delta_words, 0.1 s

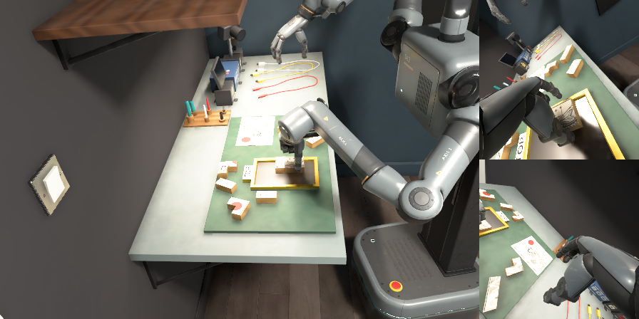R 114 575 1334, 1 100 0, -99 1 -12, 73, tips 17 2 124, 28 91 125, 6 92 125, -17 92 121. L 84 771 1008, -1 100 2, 7 2 -100, 48, tips 17 -2 124, 28 -91 125, 6 -43 71, -13 -41 63. Camera 827, -7 60 80, 99 12 0

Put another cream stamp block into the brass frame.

R right 0 open 1t500500500i500500500m500501500r500500500 L left 12 up 27 away 1 ccw 5 open 1t500500500i500500500m500500503r500500503
